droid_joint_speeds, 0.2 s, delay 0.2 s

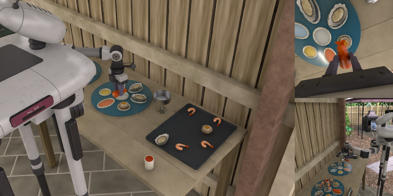R joints -75 101 86 126 78 87 -36, 614 74 118, -1 0 -100, -25 -97 1, 35. Torso joints 662. Base. Camera -340 -847 1051, 64 49 -60, 61 -79 0

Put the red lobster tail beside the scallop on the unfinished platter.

[-0.28, -0.10, 0.19, -0.04, 0.18, -0.08, 0.25, 0.69, 0.002, 0.000, 0.000, 0.00]
